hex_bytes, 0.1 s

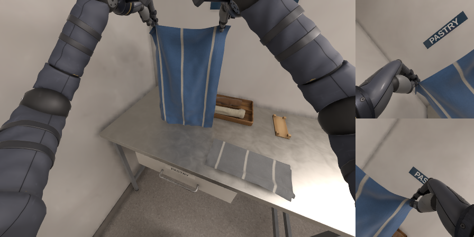R 153 61 574, 9 75 65, 9 -66 75, 0, tips 14 39 125, 17 51 126, 6 45 62, -10 43 56, -22 41 51. L -91 61 640, 27 75 60, -30 66 -69, 0, tips 12 -47 122, 22 -50 125, 3 -48 125, -13 -47 121, -27 -49 109. Base. Head 11 40. Camera 1450, 0 64 77, 100 0 0

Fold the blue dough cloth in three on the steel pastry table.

80F7E77F47DE7D183CFFF8008008008008008008008008008008008008008008007E37D882181783A844FFF800800800800800800800800800800800800800800800800800800800800
